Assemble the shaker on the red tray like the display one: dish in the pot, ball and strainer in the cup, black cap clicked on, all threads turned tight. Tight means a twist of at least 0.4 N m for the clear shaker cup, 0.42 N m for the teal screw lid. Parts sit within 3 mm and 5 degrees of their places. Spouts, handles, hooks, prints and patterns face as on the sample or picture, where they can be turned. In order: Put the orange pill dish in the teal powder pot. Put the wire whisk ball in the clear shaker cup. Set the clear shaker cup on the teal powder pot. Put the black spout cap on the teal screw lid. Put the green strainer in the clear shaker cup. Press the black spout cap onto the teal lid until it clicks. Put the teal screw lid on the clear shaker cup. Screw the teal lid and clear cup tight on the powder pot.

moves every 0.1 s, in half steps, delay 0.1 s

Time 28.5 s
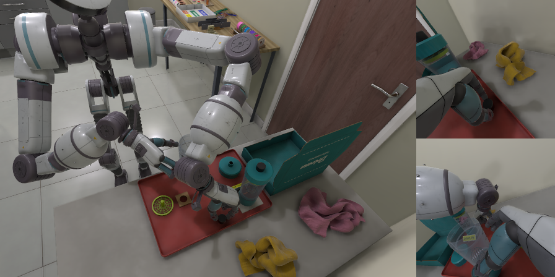C548 R488668377578555530536500407105t522495653i530620655m506621655e343707384 L534697337503598483402500483015t522467653i523419655m508445593e541595438

R441500479e436492498 Lt501484496i502517495
R462500485e459494498 Lm500500496
R485500495e482494500 Lt501484496m500500496
R495502497 Lm500500496
Lm500500496
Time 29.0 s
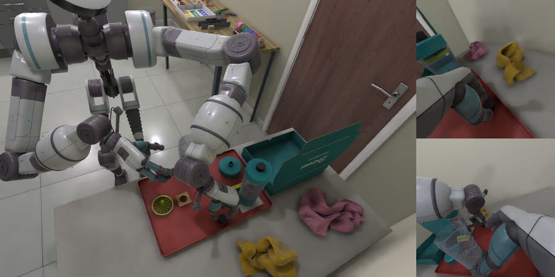C548 R477668373578555530536500407105t522495653i530620655m506621655e329705383 L534697337503598483402500483012t521466653i523422655m508446587e541595438

hold
Lm500500496
Rt500499500i499502500m500493499
Rt499496500i496505500m500467490 Lm500500496
Rt500493499i494507499m501442465
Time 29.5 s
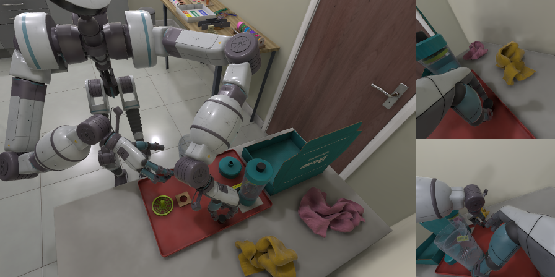C548 R477668372578555530536500407104t522495653i529622655m506616654e329705383 L534697337503598483402500483012t521466653i523422655m508446582e541595438

Rt500493499i493506498m502446446 Lt502484496m500499498
Rt500495499
hold
Rm501497491
Rm500500494
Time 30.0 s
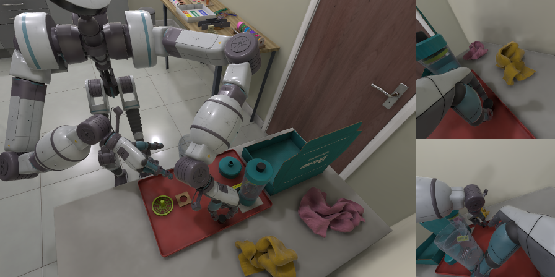C548 R477668372578555530536500407085t521487652i522629653m508554599e329705383 L534697337503598483402500483012t521466653i523422655m508445579e541595438

Rt500506501i500498500 L500498500
R499504494t500509501i500495501 L500488500
R495508485500502502500t500511501i500493502 L498474500e504492509
R490518469499502504500t500511500i500491501 L493448505500502500500e508484519
R485526456497502505500t500511500i500490501 L488426513500504500500e507466527
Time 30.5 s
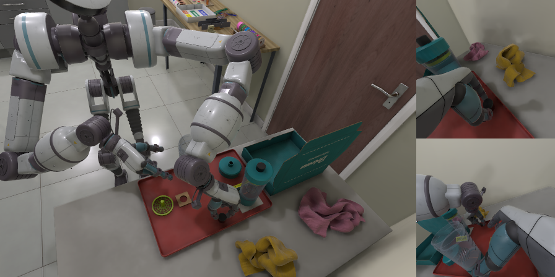C548 R476669370578556530535500407071t522497653i522623654m508555593e328705383 L534694337503598483402500483012t521466653i523422655m508445579e541594439

R478536439497502507500t500511500i500489500 L480404522500508500500e510454539
R474542428497504507500t500511500i500490500 L474396532500508500500
R472544422498504509500t500511500i500490500 L472396544500510500500
R475544423498504509500t500511500i500490500 L476402556502510500500
R479538433497502507500t500510500i500489500 L485412570502512500500
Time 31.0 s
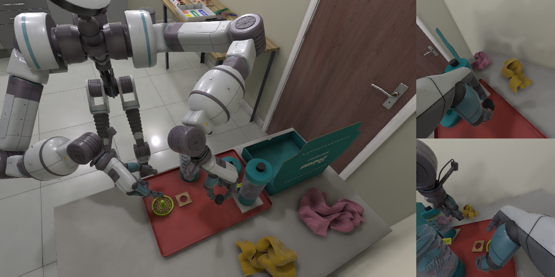C548 R470679353575561527533500406046t522514653i522606655m508555593e320702382 L528669344502598482401500490012t521466653i523422655m508445579e544583449

R483532446497502505500t500509500i500489500 L492422583502512502500
R489522463497502505500t500508500i500489500 L501444600502510502500e537494605
R493512477t500508500i501489500 L511466610502510500500e541514612
R496506491t500509500i501489500 L522496614502510500500
R499502496t500509500i501494500 L532518610502510502500
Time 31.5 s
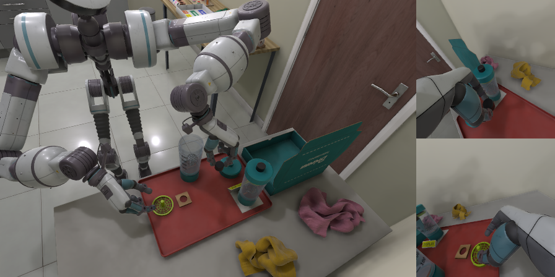C548 R467686343573564525533500405024t521528653i522589655m508554593e316700381 L527654368501598482400501500012t521466653i523422655m508445579e551579473

Rt500503500i500494500 L540542600502510502500
Rt500503500i500496500 L548558586500510500500
Rt500501499i500497499m500500499 L554576567500510500500
Rt500507498i501492498m500500497 L555588550502510500500
Rt500501500i500499500m501500500 L547588531502508500500
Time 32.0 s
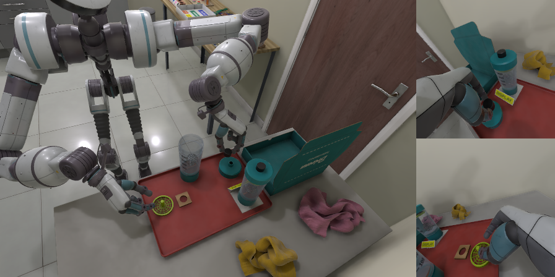C548 R467686343573564525532500405013t522535653i523581654m508555593e316700381 L539667390499598482400500509012t521466653i523422655m508445579e560594503

Rt500502500i500497500m501500500 L536580517500506500500e507550535
Rt501507498i501493498m500500497 L522558508
Rt500499501i500502501m500500501 L509540504
Ri499505501 L500518500
hold
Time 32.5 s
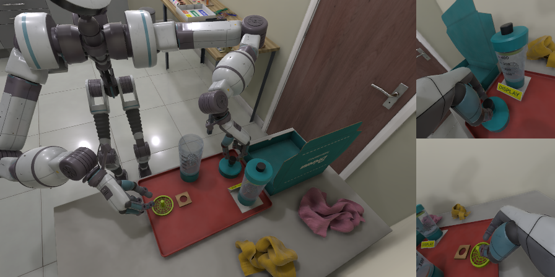C548 R467686342573564525532500405006t522539652i524577654m509554591e316700381 L545683394498599483401500512012t521466653i523422655m508445579e561604510

hold
hold
L500506502498500502500
L498512502499500504500
L498516502
L500516500
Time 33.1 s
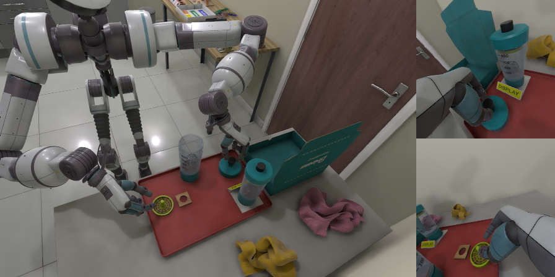C548 R467686342573564525532500405012t521536654i523581655m509554593e316700381 L545685394497598482401499512012t521466653i523422655m508445579e561605511

L500518500
L500518500
L500516500
L500512500
hold
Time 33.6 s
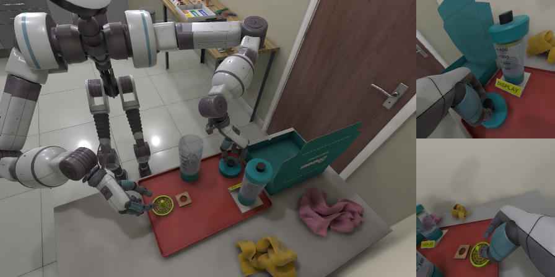C548 R467686342573564525532500405012t521536654i523581655m509554593e316700381 L545689394496598482401499512012t521466653i523422655m508445579e561605510

L500502500
hold
hold
R509508502 Lt501492498i501508498
R517518505e511506502 L500502500500502500500t500499500i500501500
R531532510e522514506 Lt500501500i500499500
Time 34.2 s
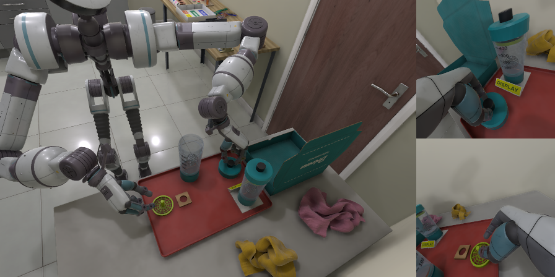C548 R467686342573564524532500405012t521536654i523581655m509554593e316700381 L544690394497598482401499512012t521466653i523422655m508445579e561606510

R539540513t500504500i500499500e531520510
R537536513t500507500i501495500e531522512 L502502500500502500500t500501500i500499500
R526524507e522514510 Lt500501500
R513512506500502500500t500506500i501495500e511508506 Lt500505500i499495500m500500501
Rt500505500i500495500 L498498500t500505500i499494500m500501506
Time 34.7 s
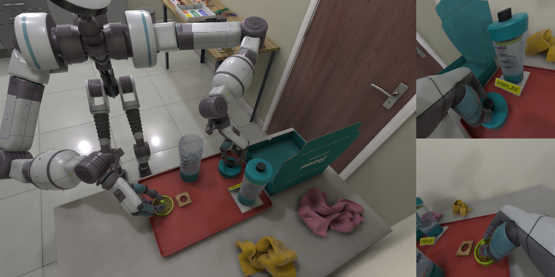C548 R475694345573564525532500405004t521541654i524577655m509554593e322704383 L545690394496598482401499514016t521468653i523420655m508445579e562606510

R498502500500502500500t500505499 L498490500500502500500t500503500m500501505
Rt500501500i500499500 L500478500t500499500m500501509
R500500500500502500500t500507498i501494498m500500498 L500472500
R500500500t501513496i502488496m500499496 L500474500t500499500m500500506
Rt502517494i503484494 L500484500
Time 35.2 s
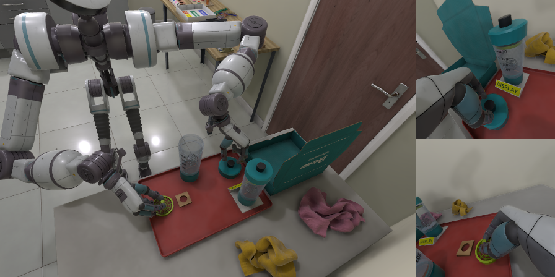C548 R475695345573564524531500405000t522545654i524574655m509554593e323704384 L545686394496598482401499515021t521471653i522413655m508446588e561606512

Rm500500496 Lm500500503
Ri502484495m500500496 Lm500499502
Rt501516495i502484495m500500496
R500498500m500500496
R500488500 L500490500498500500500
